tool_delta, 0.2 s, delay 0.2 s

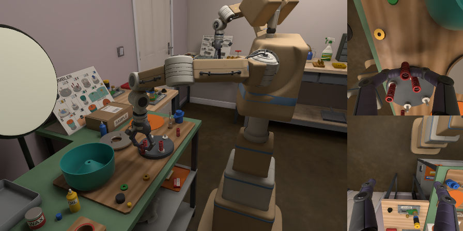R 280 338 1448, 0 100 0, -39 0 -92, 126, tips 0 -74 146, 0 74 147. L -142 558 793, -1 100 0, -87 0 50, 16, tips 0 17 129, 0 -15 130. Base. Camera 1495, -1 45 90, 100 1 0

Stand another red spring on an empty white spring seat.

R500500500 L449465451501500496485t500496498i500507497 B500500500
